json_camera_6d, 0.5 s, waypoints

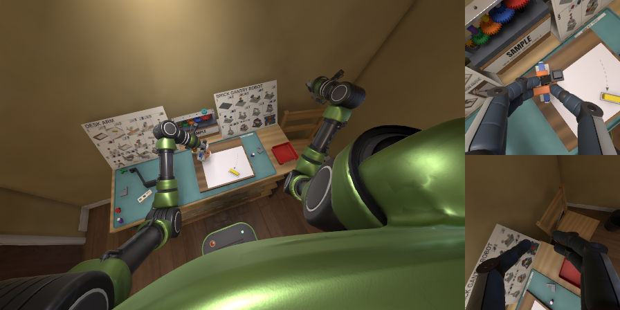R 382 -282 714, 28 -19 94, 70 71 -7, 34, tips 0 -26 145, 12 25 146, -12 25 147. L -183 -65 835, 9 1 100, 91 41 -8, 19, tips 0 20 146, 12 -12 145, -12 -20 147. Base. Camera 890, 0 -50 -87
{"right": {"position": [0.382, -0.282, 0.714], "rotation": [0.657, -0.676, -0.334, 0.698, 0.713, -0.069], "gripper": 0.034, "thumb": [0.000, -0.026, 0.145], "index": [0.012, 0.025, 0.146], "middle": [-0.012, 0.025, 0.147]}, "left": {"position": [-0.183, -0.065, 0.835], "rotation": [0.413, -0.910, -0.031, 0.906, 0.414, -0.081], "gripper": 0.019, "thumb": [0.000, 0.020, 0.146], "index": [0.012, -0.012, 0.145], "middle": [-0.012, -0.020, 0.147]}, "base": [0.000, 0.000, 0.000]}

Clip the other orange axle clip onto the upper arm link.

{"right": {"position": [0.382, -0.282, 0.714], "rotation": [0.657, -0.676, -0.334, 0.698, 0.713, -0.069], "gripper": 0.034, "thumb": [0.000, -0.027, 0.145], "index": [0.012, 0.024, 0.146], "middle": [-0.012, 0.024, 0.147]}, "left": {"position": [-0.183, -0.038, 0.882], "rotation": [0.415, -0.909, -0.036, 0.905, 0.417, -0.084], "gripper": 0.004, "thumb": [0.000, 0.018, 0.145], "index": [0.012, -0.014, 0.146], "middle": [-0.012, -0.014, 0.145]}, "base": [0.000, 0.000, 0.000]}
